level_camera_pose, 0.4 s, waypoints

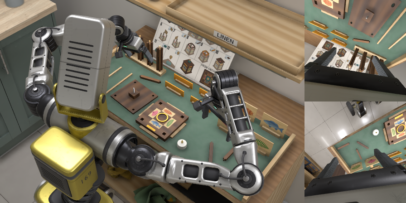R 214 974 806, 0 100 0, -57 0 82, 110. L -55 1043 1246, 40 90 18, -78 23 58, 110. Base. Camera 1235, 0 73 69, 100 0 0
R553744451500600500443500582110 L486761562540590518422523558110 B500500500

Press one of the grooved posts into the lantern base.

R553743451 L488758563534588534424504565110
